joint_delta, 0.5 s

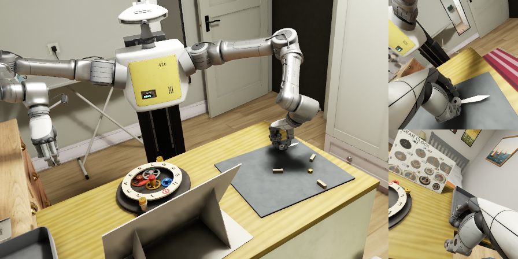R joints 107 107 -106 115 -92 50 -149, 523 -417 209, 0 0 -100, 100 0 0, 38, tips 14 23 134, 26 78 135, 7 78 136, -11 43 71. L joints 81 74 -94 92 129 -91 -129, 521 424 37, 0 0 -100, 90 43 0, 17, tips 16 -33 134, 26 -66 135, 7 -66 135, -11 -44 65. Torso joints 676. Base. Camera 1544 -125 762, -86 17 -48, 25 96 -11

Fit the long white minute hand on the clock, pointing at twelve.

R500499500499500500500501t500500500i500500500m500501500r500500499 L590464519574528447540485t501489497i499505498m499506498r500498495 B500500500
